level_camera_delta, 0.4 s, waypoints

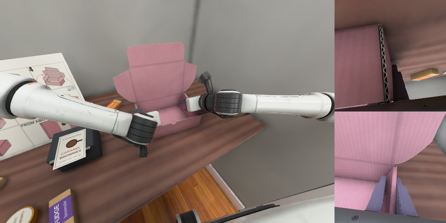R 88 336 440, -30 56 77, 94 2 35, 21. L -130 367 354, -27 62 73, -94 -1 -34, 9. Base. Head -13 43. Camera 387, 0 68 73, 100 0 0

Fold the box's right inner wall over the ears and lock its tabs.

R508505504500501498489 L500509500506501503491 B500500500
